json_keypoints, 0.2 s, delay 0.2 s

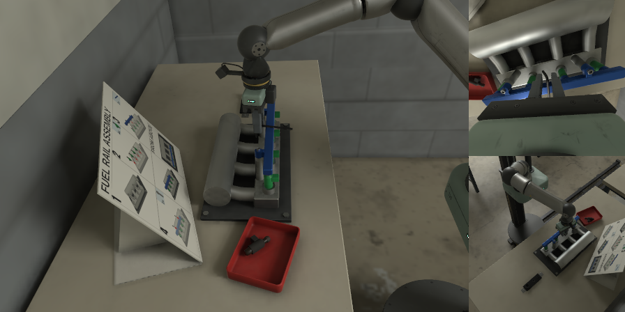R 608 -134 137, -1 0 -100, -17 -98 0, 18. Camera 542 708 729, 12 -77 -63, -99 -10 -8
{"arm": {"points": [608.3, -134.7, 257.3, 610.9, -115.8, 137.4, 604.4, -152.8, 137.3]}}

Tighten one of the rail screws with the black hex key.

{"arm": {"points": [608.1, -134.3, 254.3, 609.3, -124.0, 134.3, 605.9, -143.7, 134.2]}}
